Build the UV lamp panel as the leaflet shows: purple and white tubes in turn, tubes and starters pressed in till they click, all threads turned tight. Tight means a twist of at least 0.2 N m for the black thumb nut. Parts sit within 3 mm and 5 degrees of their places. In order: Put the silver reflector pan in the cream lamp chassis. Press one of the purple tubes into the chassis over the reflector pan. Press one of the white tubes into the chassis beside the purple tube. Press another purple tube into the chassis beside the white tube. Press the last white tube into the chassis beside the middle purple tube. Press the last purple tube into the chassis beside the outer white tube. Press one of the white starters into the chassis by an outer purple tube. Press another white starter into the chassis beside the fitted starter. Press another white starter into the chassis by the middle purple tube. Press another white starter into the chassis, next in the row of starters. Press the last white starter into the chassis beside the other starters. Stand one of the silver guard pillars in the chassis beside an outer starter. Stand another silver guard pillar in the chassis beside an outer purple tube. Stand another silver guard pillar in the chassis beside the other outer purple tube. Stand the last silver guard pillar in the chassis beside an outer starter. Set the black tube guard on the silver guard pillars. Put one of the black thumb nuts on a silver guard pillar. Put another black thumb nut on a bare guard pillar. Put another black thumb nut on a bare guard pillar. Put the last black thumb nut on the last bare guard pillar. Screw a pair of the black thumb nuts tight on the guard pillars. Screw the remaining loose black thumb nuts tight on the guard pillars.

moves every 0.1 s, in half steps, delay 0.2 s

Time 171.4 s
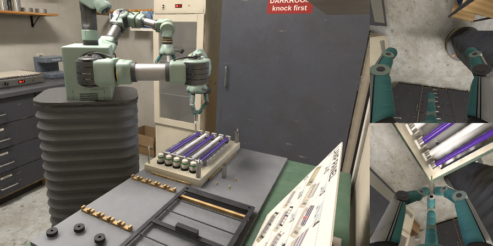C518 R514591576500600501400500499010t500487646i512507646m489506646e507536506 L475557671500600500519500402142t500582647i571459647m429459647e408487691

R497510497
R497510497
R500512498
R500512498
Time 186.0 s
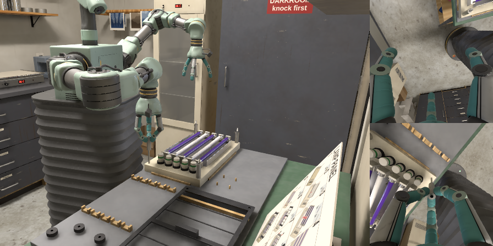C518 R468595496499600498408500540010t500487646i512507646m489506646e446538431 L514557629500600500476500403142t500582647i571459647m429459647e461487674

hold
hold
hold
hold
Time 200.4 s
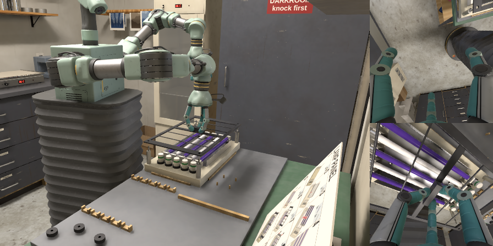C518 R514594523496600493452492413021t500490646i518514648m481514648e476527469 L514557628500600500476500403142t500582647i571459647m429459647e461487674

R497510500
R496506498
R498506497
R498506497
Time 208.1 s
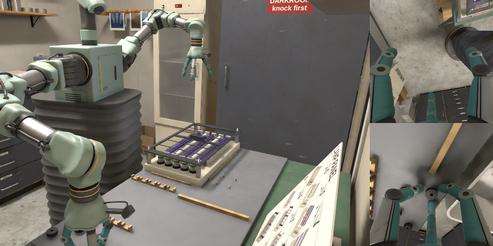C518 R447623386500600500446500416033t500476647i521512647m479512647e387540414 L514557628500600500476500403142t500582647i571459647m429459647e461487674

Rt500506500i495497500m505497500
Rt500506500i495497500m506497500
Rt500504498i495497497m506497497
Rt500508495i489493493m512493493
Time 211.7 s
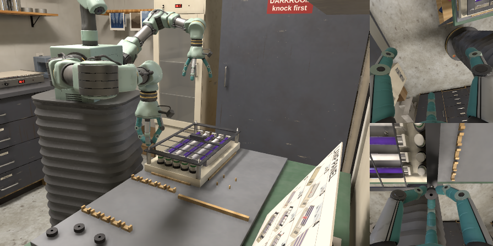C518 R468596496499600500414499449020t500482646i516509646m485509646e445531430 L514557629500600500476500403142t500582647i571459647m429459647e461487674

hold
R496500498
R495502497
R495506497
R496508498
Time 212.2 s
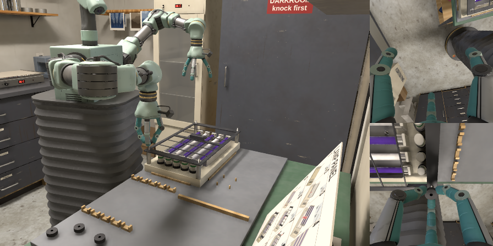C518 R468597495499600500414499449020t500482646i516509646m485509646e444531430 L514557629500600500476500403142t500582647i571459647m429459647e461487674

R497510500
R497510500
R497510500
R497508500
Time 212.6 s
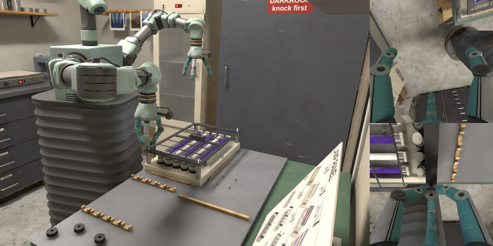C518 R467598495499600500414499449020t500482646i516509646m485509646e444533429 L514557628500600500476500403142t500582647i571459647m429459647e461487674

R497508500
R497508500
hold
hold
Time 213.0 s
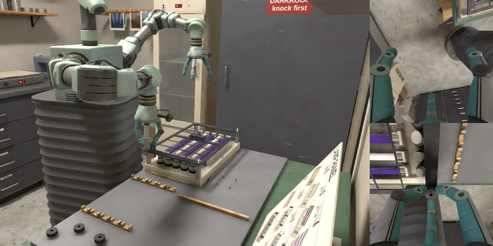C518 R467600495499600500414499449020t500481646i516509646m485509646e444534429 L514557629500600500476500403142t500582647i571459647m429459647e461487674

R497498500
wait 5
Rt500510496i488493494m512493494
R497496500t500503499i496497498m504498498
Rt500499500i501500500m499500500
R497494500t500498500i502501500m498501500
R497486500t500497500i502502500m497502500
R497478500t500496500i503502500m497502500
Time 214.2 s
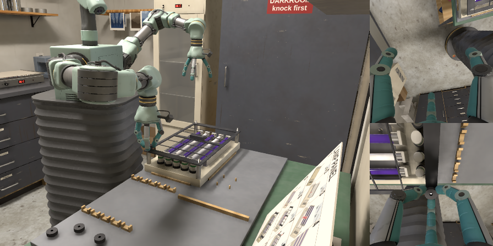C518 R467601495499600500414499449023t500479647i517509647m483509647e444534430 L514557628500600500476500403142t500582647i571459647m429459647e461487674

R499472498t500495500i505503500m495503500
R497474500t500497500
R499482498i503502500m497502500
R497490500i501501500
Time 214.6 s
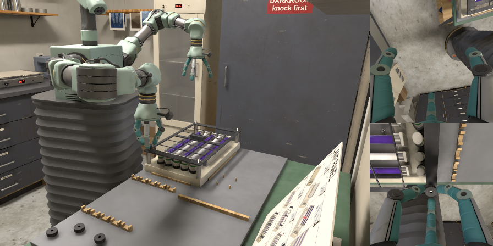C518 R467597495499600500414499449032t500475647i521511647m480511647e444531429 L514557628500600500476500403142t500582647i571459647m429459647e461487674

hold
hold
hold
hold
hold
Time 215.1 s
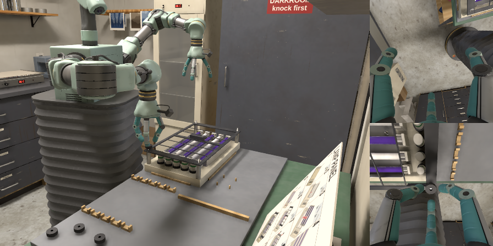C518 R467596495499600500414499449036t500474647i523513647m478513647e444531429 L514557628500600500476500403142t500582647i571459647m429459647e461487674

R498500497
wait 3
B500501500
B501508500
B503521499
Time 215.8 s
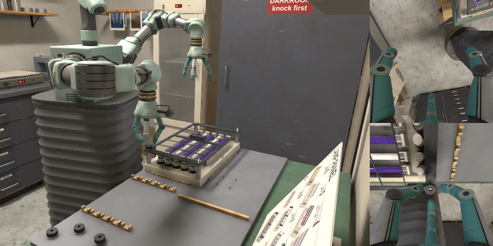C518 R467596495499600500414499449036t500474647i522513647m478513647e444531429 L514557628500600500476500403142t500582647i571459647m429459647e461487674

B506537498
B508549498
B509556498
B509556498
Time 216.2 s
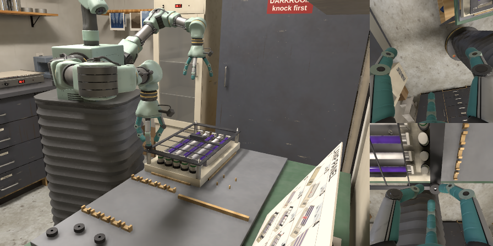C518 R471596505499600501414500450036t500474647i522513647m478513647e449531441 L519556638500600501476501403142t500582647i571459647m429459647e466487686

B508551497
B506540498
B504526499
hold
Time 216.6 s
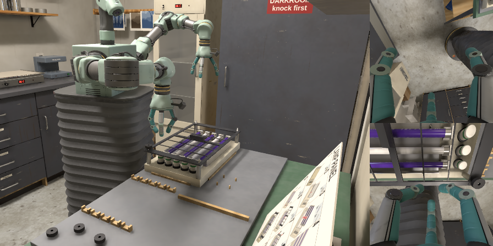C518 R480596525499600499413499450036t500474647i522513647m478513647e455531459 L528558658499600499475499403142t500582647i571459647m429459647e475487704

hold
R496498495502500499500
R497498500
hold
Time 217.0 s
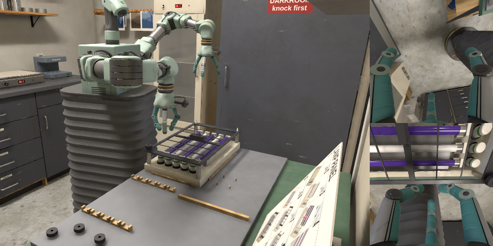C518 R480596526499600500413500450036t500474647i522513647m478513647e455531461 L528556659500600500475500403142t500582647i571459647m429459647e476487706

hold
hold
hold
hold
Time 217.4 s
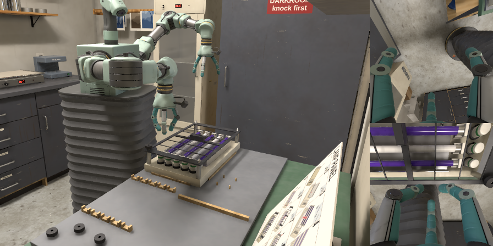C518 R481596527500600500413500450036t500474647i522513647m478513647e456531462 L529557661500600500475500403142t500582647i571459647m429459647e476487706

R488494479
R478488461
R463486432
R450488410
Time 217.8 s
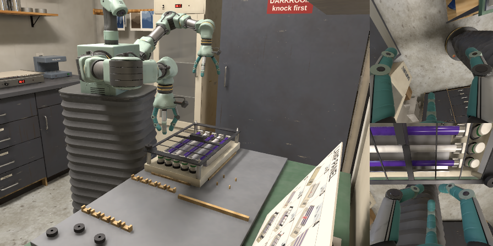C518 R480596526500600500413500450036t500474647i522513647m478513647e453531460 L529557660500600500475500403142t500582647i571459647m429459647e476487706

R439494387
R433496374
R428498368
R430498366
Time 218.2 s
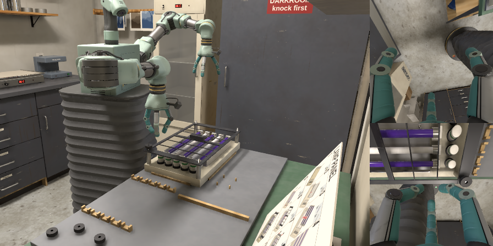C518 R472594509500600501413500450036t500474647i522513647m478513647e428531450 L529557660500600500475500403142t500582647i571459647m429459647e476487706

R430498369
R430498369
R430496369
R431496368
